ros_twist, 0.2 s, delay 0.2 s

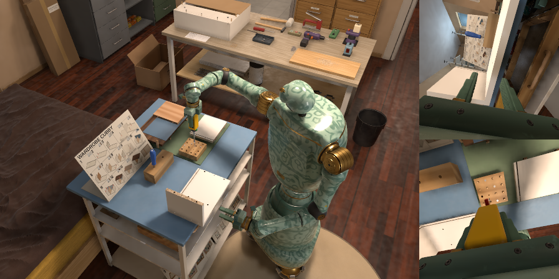R 416 -447 256, 0 0 -100, -87 -50 0, 42. L 514 -11 23, 50 -86 0, 1 1 -100, 44. Base. Camera 1145 877 1562, -39 -61 -69, -85 53 0

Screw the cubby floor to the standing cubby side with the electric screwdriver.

right_twist: {linear: {x: 0.000, y: 0.000, z: 0.000}, angular: {x: 0.00, y: 0.00, z: 0.00}}
right_gripper: {position: 0.001}
left_twist: {linear: {x: -0.001, y: 0.000, z: -0.002}, angular: {x: 0.00, y: 0.00, z: 0.00}}
left_gripper: {position: 0.045}
cmd_vel: {linear: {x: 0.000, y: 0.000}, angular: {z: 0.00}}
